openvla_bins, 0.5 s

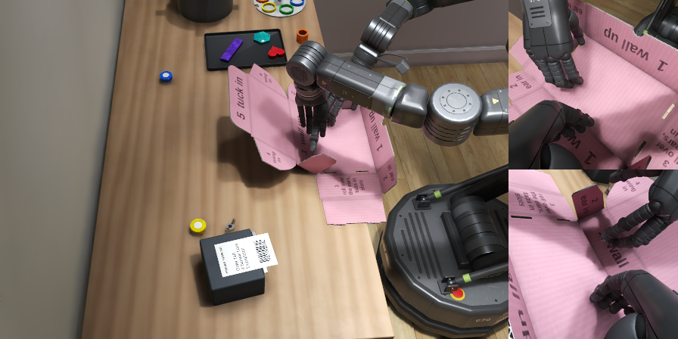R 233 -148 1426, -1 63 77, -77 48 -41, 72, tips 15 3 124, 21 90 126, 4 90 125, -12 91 122, -28 92 108. L 149 -74 1278, -1 93 36, -26 35 -90, 95, tips 15 8 124, 21 -102 126, 4 -101 125, -13 -103 121, -27 -100 105. Base. Camera 1836, 0 -63 -78

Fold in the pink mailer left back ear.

128 128 128 128 128 128 204 128 128 128 128 128 128 128 128 128 128 128 128 128 128 128 119 137 139 127 132 131 252 128 128 128 128 128 128 128 128 128 128 128 128 128 128 128 128 128 128
